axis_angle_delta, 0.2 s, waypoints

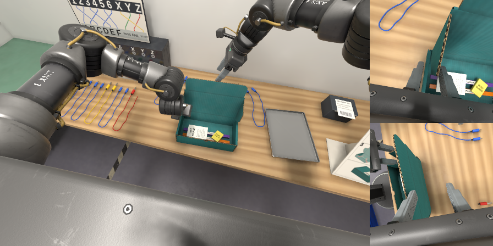R 656 -23 291, 0 37 -93, 100 1 0, 58. L 544 117 145, 52 -2 -85, -5 -100 0, 31. Base. Camera 118 14 742, 52 10 -85, 20 -98 0

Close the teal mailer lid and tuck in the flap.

right position: 0.0 -0.1 0.0; rotation: 0.63 -0.04 -0.78 0.6
left position: 0.0 0.0 0.0; rotation: -0.61 -0.69 -0.39 0.1; gripper: 0.0
base: 0.0 0.0 0.0
